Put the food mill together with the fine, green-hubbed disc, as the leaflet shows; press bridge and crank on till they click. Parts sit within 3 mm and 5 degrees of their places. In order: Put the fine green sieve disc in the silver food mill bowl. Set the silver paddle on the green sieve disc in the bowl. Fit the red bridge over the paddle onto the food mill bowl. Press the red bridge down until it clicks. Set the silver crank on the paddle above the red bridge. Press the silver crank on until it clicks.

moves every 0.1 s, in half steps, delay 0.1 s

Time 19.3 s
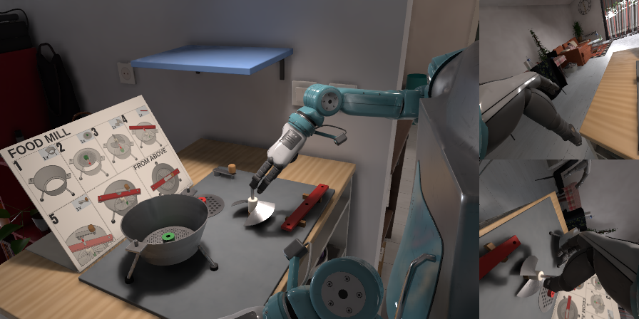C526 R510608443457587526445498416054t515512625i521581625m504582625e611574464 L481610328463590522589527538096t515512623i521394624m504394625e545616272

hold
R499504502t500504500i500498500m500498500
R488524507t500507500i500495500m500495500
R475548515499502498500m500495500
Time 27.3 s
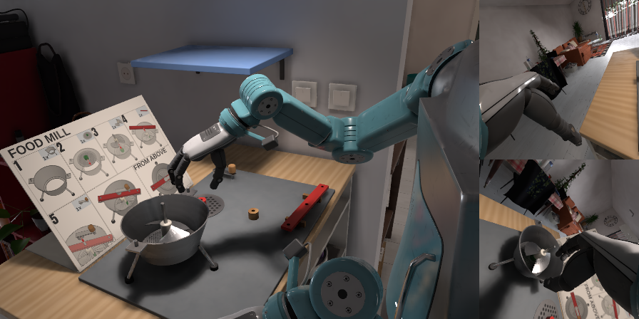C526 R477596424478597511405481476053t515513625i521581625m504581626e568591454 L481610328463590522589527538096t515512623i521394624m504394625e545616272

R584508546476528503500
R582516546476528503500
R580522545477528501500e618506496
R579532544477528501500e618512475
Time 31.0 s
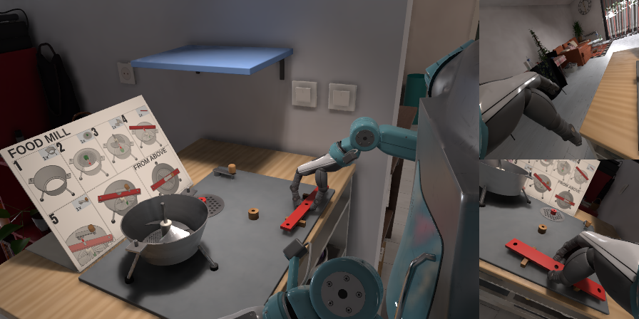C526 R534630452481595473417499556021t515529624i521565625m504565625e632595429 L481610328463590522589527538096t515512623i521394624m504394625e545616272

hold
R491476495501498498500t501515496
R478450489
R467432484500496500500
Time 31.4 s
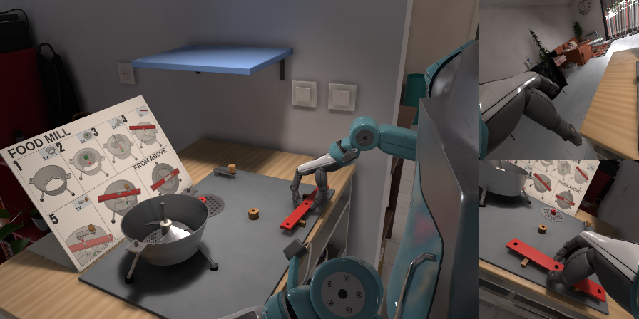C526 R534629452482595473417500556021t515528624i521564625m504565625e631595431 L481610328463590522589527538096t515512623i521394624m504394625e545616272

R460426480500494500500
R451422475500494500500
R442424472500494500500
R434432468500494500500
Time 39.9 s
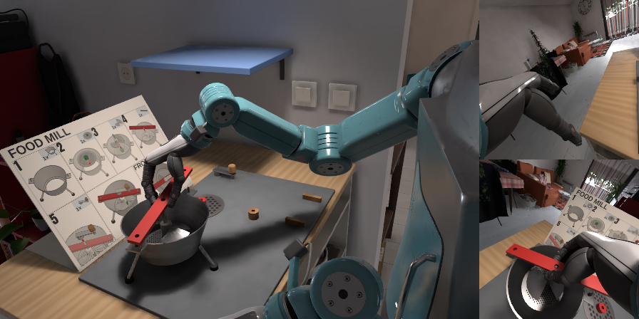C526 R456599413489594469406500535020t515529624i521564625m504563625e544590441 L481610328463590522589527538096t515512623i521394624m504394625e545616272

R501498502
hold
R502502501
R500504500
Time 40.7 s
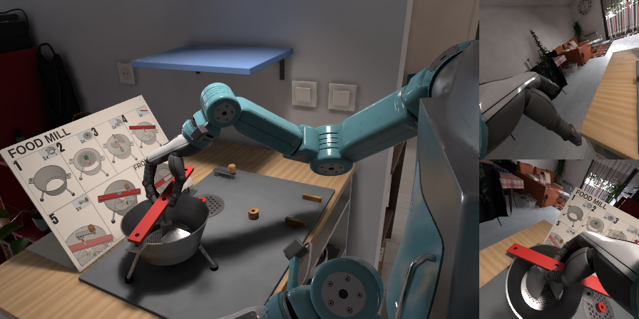C526 R456599414488594469406500535020t516529624i521564625m504563625e545590441 L481610328463590522589527538096t515512623i521394624m504394625e545616272

R502504499
hold
R502504501
R504502499
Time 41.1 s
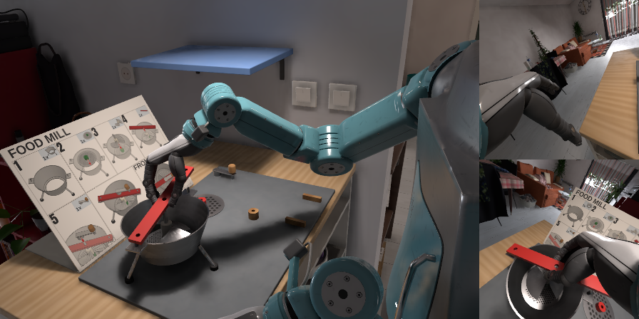C526 R456599414488594469406500535020t515529624i521564625m504563625e545590441 L481610328463590522589527538096t515512623i521394624m504394625e545616272

R505502497
R501502498
R499500496
hold
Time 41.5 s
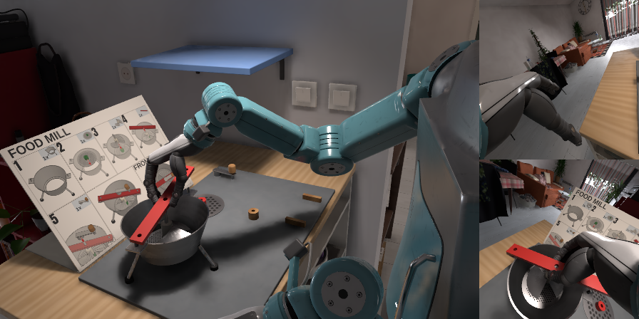C526 R457599413488594469406500535020t515529624i521564625m504563625e545590441 L481610328463590522589527538096t515512623i521394624m504394625e545616272

R501504498
R499504502
R499506502
hold
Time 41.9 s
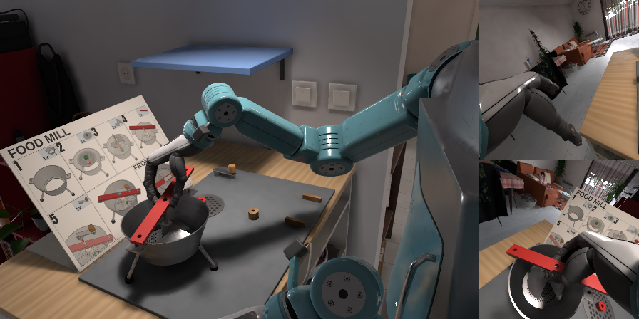C526 R457599413488594469406500535020t515529624i521565625m504563625e545590441 L481610328463590522589527538096t515512623i521394624m504394625e545616272

hold
R501502498
hold
R499502498
R497500497
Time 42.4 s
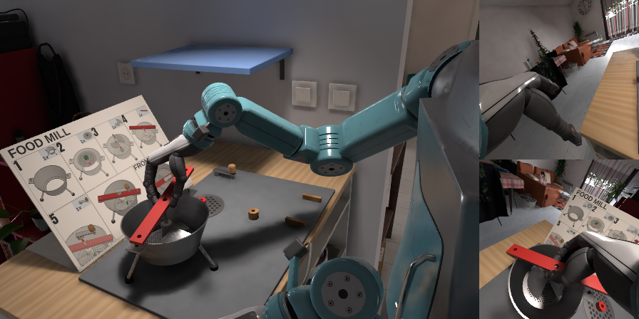C526 R457599413488594469406500535020t515529624i521565625m504563625e545590441 L481610328463590522589527538096t515512623i521394624m504394625e545616272

R497500497
R498504499
R500504500
R500504500
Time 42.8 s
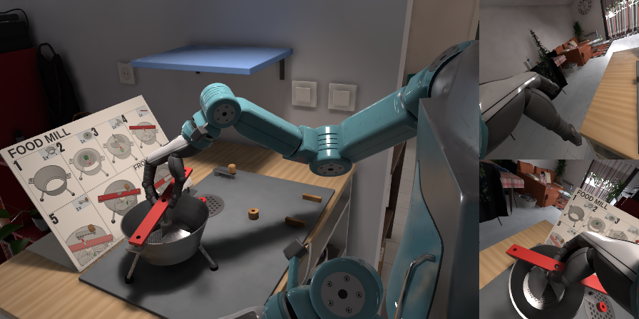C526 R456599412489594469406500535020t515529624i521564625m504563625e545590441 L481610328463590522589527538096t515512623i521394624m504394625e545616272

R499506502
R499508502
R500508500
R500508500
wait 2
R500508500500500500500
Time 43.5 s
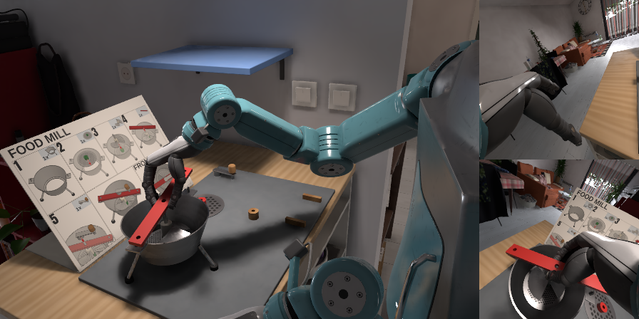C526 R456599412488594469406500535020t515529624i521564625m504563625e545590441 L481610328463590522589527538096t515512623i521394624m504394625e545616272

hold
R499506502
R500504500
R498504499
R499502502
R501502504
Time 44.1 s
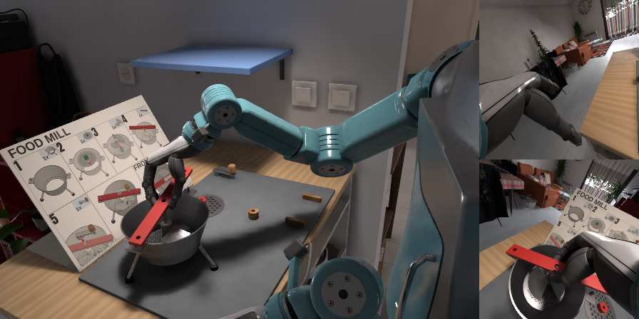C526 R456599412488594469406499535020t515529624i521564625m504563625e545590441 L481610328463590522589527538096t515512623i521394624m504394625e545616272

R501500502
R502498499
R501500496
R501504498
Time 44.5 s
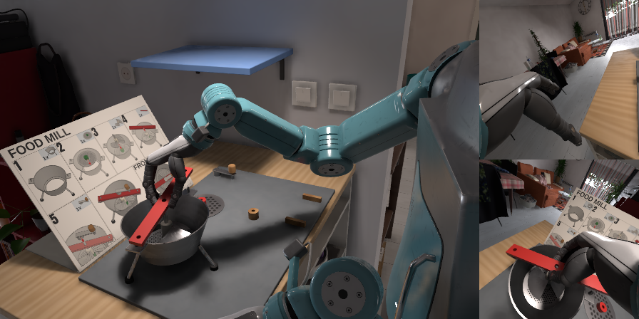C526 R456599413488594469406500535020t515529624i521564625m504563625e545590441 L481610328463590522589527538096t515512623i521394624m504394625e545616272

R500504500
R499506502
hold
R500506500
hold
R499504498
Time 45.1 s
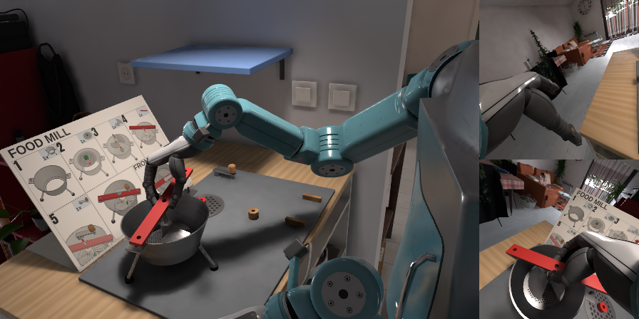C526 R456599412488594469406499535020t515529624i521564625m504563625e545590441 L481610328463590522589527538096t515512623i521394624m504394625e545616272

hold
R498502499
R496500499
hold
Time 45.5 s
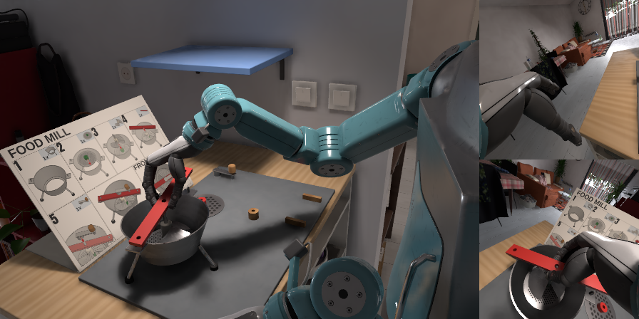C526 R456599412488594469406499535020t515529624i521564625m504563625e545590441 L481610328463590522589527538096t515512623i521394624m504394625e545616272

R496500499
R497498503
R499502502
R499504502
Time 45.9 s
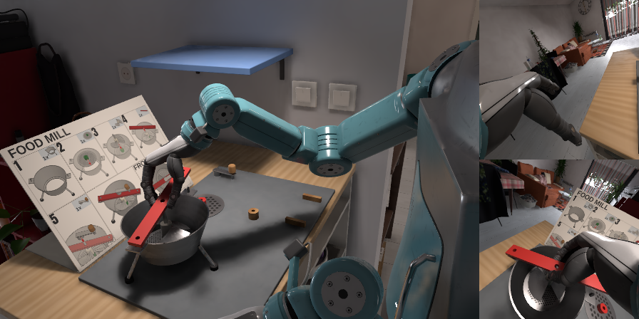C526 R456599412488594469406500535020t514529624i521564625m504563625e544590440 L481610328463590522589527538096t515512623i521394624m504394625e545616272

R500504500
R500506500
hold
R502506501
R500508500
R500510500
hold
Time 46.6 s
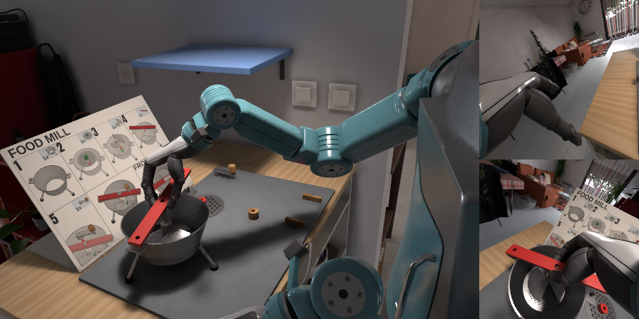C526 R456599412488594469406499535020t515529624i521564625m504563625e545590440 L481610328463590522589527538096t515512623i521394624m504394625e545616272

hold
hold
hold
R500508500
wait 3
R500506500
hold
R500504500
hold
R499504498
R499500502
hold
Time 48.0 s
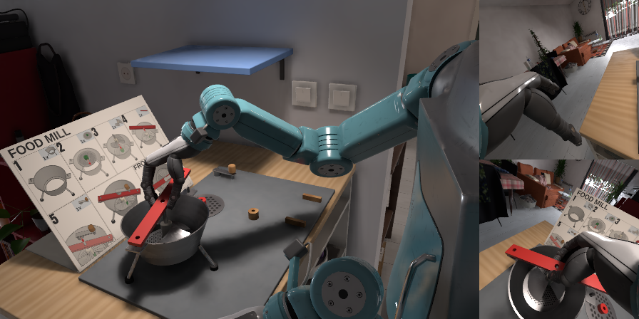C526 R455599412488594469406499535020t515529624i521564625m504563625e545590440 L481610328463590522589527538096t515512623i521394624m504394625e545616272

R502502501
R502498499
R502500499
R501502498
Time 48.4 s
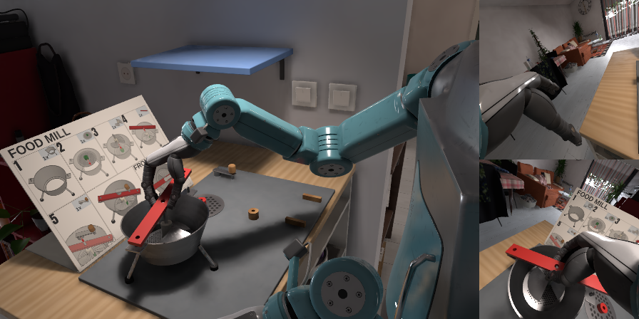C526 R456599413488594469406500535020t515529624i521565625m504563626e545590441 L481610328463590522589527538096t515512623i521394624m504394625e545616272

R500506500
R500506500t503514496i500489497m500496498
R500508500
hold
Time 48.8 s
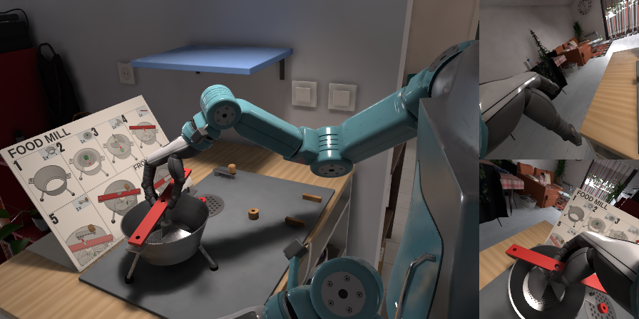C526 R456599412488594469406499535020t515529624i521565625m504563625e545590441 L481610328463590522589527538096t515512623i521394624m504394625e545616272

R501504498
R501502496
R499504498
hold
